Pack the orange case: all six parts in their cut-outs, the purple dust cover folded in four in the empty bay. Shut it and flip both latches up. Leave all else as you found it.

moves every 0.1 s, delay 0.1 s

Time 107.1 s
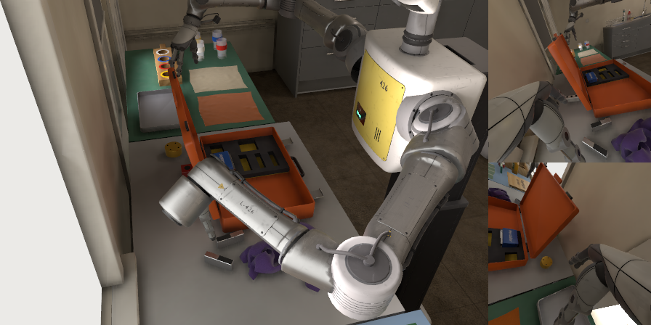C538 R449669610500600500444500417104t509490633i526612635m506613635r490543575e548614630 L478681429526595520547506412073t509510633i517388634m506453580r489457571e549634349

R502504499e497510499 L501505499e498506502
R501511499e497518499 L502512499e497513502
R501519499e497523499 L502520499e498521502
R501523499e497524499 L501524499e498523502
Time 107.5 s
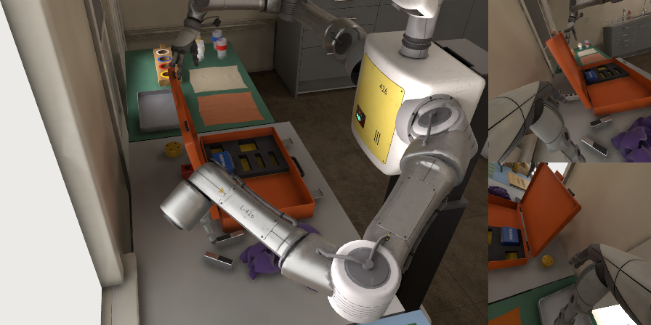C538 R449671610500600500444500417104t509490633i526612635m506613635r490544572e548618630 L478684428526595520547506412073t509510633i517388634m506453580r489457571e549637349

R501522499e498523499 L501522500e498522502
R502519499e498522499 L501519500e498521502
R502517499e498521499 L501518499e498520502
R502516499e497521499 L502517499e498519501
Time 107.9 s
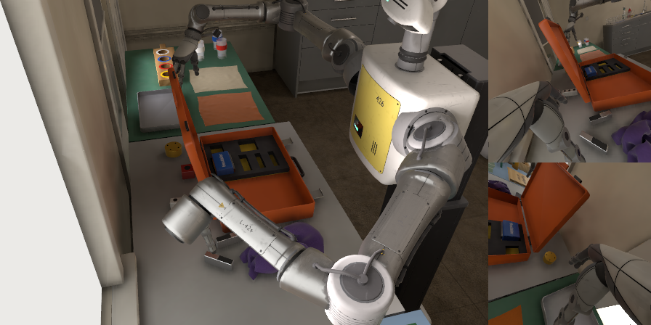C538 R449681610500600500443500418104t509490633i526612635m506613635r490544572e548626630 L477693429526595520547506412073t509510633i517388634m506453580r489457571e549646349

R502518499e497523499 L502519499e498521501
R501520500e497525499 L501521499e498523502
R501518499e497522499 L501518499e498520502
R501513499e498519499 L501514500e498517501
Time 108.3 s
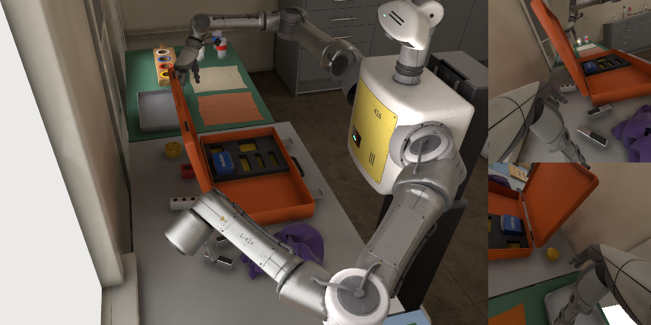C538 R449691610500600500444500417104t509490633i526612635m506613635r490544572e548635630 L477703428526595520547506412073t509510633i517388634m506453580r489457571e549654349

R502507499e498515499 L502508499e498513501
hold
hold
L501500500
